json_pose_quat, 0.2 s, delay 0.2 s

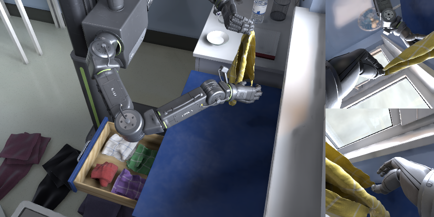R 626 -114 350, 13 87 -47, 99 -14 0, 34, tips 13 16 105, 18 63 105, 3 63 105, -11 63 102, -23 64 92. L 575 -69 551, 94 -13 -31, 14 99 0, 0, tips 12 -35 105, 16 -42 105, 2 -38 106, -10 -38 102, -23 -40 91. Base. Camera 606 -992 1217, -23 60 -77, 95 32 -3
{"right": {"position": [0.626, -0.114, 0.350], "rotation": [0.337, -0.650, -0.561, -0.387], "gripper": 0.034, "thumb": [0.013, 0.016, 0.105], "index": [0.018, 0.063, 0.105], "middle": [0.003, 0.063, 0.105], "ring": [-0.011, 0.063, 0.102], "little": [-0.023, 0.064, 0.092]}, "left": {"position": [0.575, -0.069, 0.551], "rotation": [0.586, 0.057, 0.807, -0.042], "gripper": 0.000, "thumb": [0.012, -0.035, 0.105], "index": [0.016, -0.042, 0.105], "middle": [0.002, -0.038, 0.106], "ring": [-0.010, -0.038, 0.102], "little": [-0.023, -0.040, 0.091]}, "base": [0.000, 0.000, 0.000]}

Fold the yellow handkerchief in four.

{"right": {"position": [0.627, -0.105, 0.345], "little": [-0.023, 0.065, 0.092]}, "left": {"position": [0.575, -0.070, 0.552], "thumb": [0.015, -0.057, 0.095], "index": [0.016, -0.028, 0.099], "middle": [0.004, -0.032, 0.102], "ring": [-0.010, -0.039, 0.102]}}
